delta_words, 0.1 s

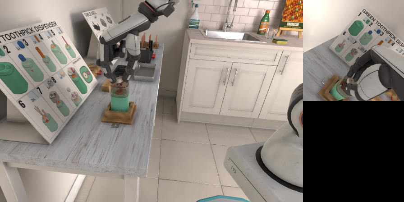R -87 243 595, -1 100 -2, -99 -2 -10, 15, tips 21 48 176, 33 85 178, 9 84 178, -15 59 84, -31 58 77. Camera 1208, 3 48 88, 100 -6 0

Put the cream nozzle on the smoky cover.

R down 4 close 15t501504499i500498499m500499500r500500500l501500500
